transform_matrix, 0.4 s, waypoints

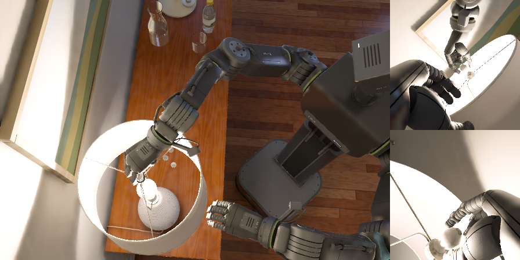R 711 -223 691, 31 0 -95, 95 -1 31, 13, tips 4 22 105, 21 58 106, 6 38 63, -8 35 57, -18 34 50. L 618 -18 709, 25 -45 -86, -37 78 -51, 33, tips 13 -17 104, 17 -62 105, 3 -62 105, -11 -64 103, -23 -65 92. Camera 743 23 1554, -24 -27 -93, -76 65 1
right matrix: 0.007 0.951 0.309 0.711 1.000 -0.006 -0.005 -0.223 -0.003 0.309 -0.951 0.691; gripper: 0.013; thumb: 0.004 0.022 0.105; index: 0.021 0.058 0.106; middle: 0.006 0.038 0.063; ring: -0.008 0.035 0.057; little: -0.018 0.034 0.050
left matrix: -0.897 -0.366 0.248 0.618 -0.441 0.779 -0.445 -0.018 -0.030 -0.509 -0.860 0.709; gripper: 0.033; thumb: 0.013 -0.017 0.104; index: 0.017 -0.062 0.105; middle: 0.003 -0.062 0.105; ring: -0.011 -0.064 0.103; little: -0.023 -0.065 0.092

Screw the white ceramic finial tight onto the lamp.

right matrix: 0.005 0.953 0.304 0.711 1.000 -0.005 0.000 -0.223 0.002 0.304 -0.953 0.691; gripper: 0.000; thumb: 0.005 0.036 0.104; index: 0.022 0.044 0.103; middle: 0.006 0.037 0.062; ring: -0.008 0.035 0.056
left matrix: -0.898 -0.366 0.245 0.618 -0.439 0.783 -0.441 -0.018 -0.031 -0.504 -0.863 0.709
